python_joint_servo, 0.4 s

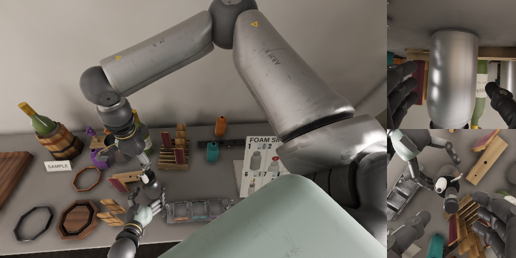R joints 107 14 -108 107 -72 12 164, 461 -22 279, 0 -1 -100, 95 31 0, 61, tips 0 -36 145, 23 35 147, 0 42 147, -23 35 146. L joints -3 35 -61 109 21 -16 -72, 425 -3 76, 73 -56 -40, 61 79 1, 90, tips 0 55 145, 23 -53 146, 0 -53 147, -23 -53 147. Torso joints 843. Base. Head -30 50. Camera 121 -38 785, 55 -32 -77, -50 -87 0
right.servo_j([1.870, 0.240, -1.893, 1.864, -1.255, 0.203, 2.868])
right.gripper.move(0.061)
right.move_thumb(0.000, -0.036, 0.145)
right.move_index(0.023, 0.035, 0.147)
right.move_middle(0.000, 0.042, 0.147)
right.move_ring(-0.023, 0.035, 0.146)
left.servo_j([-0.054, 0.609, -1.070, 1.899, 0.359, -0.287, -1.252])
left.gripper.move(0.090)
left.move_thumb(0.000, 0.055, 0.145)
left.move_index(0.023, -0.053, 0.146)
left.move_middle(0.000, -0.053, 0.147)
left.move_ring(-0.023, -0.053, 0.147)
torso.move(0.843)
base.move(0.000, 0.000, 0.000)
head.move(-0.524, 0.872)

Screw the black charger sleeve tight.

right.servo_j([2.017, 0.181, -1.858, 1.851, -1.260, 0.365, 2.921])
right.gripper.move(0.062)
right.move_thumb(0.000, -0.040, 0.145)
right.move_index(0.023, 0.037, 0.147)
right.move_middle(0.000, 0.040, 0.147)
right.move_ring(-0.023, 0.037, 0.146)
left.servo_j([-0.158, 0.736, -1.077, 2.056, 0.432, -0.276, -1.291])
left.gripper.move(0.091)
left.move_ring(-0.023, -0.054, 0.147)
